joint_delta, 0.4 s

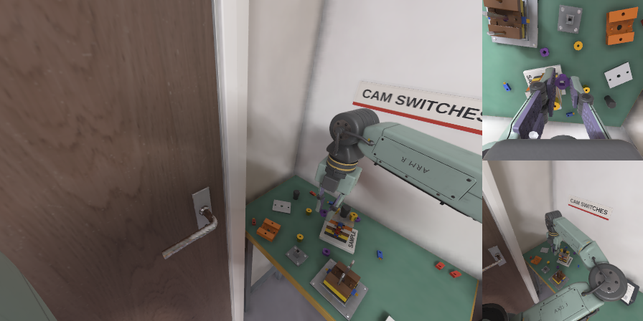R joints 50 111 -79 107 -68 93 70, 677 59 140, 1 0 -100, 18 98 0, 20. Torso joints 619. Base. Camera 231 49 549, 70 45 -55, 54 -84 0

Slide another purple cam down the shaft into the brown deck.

R663491557647531498532495 B500500500
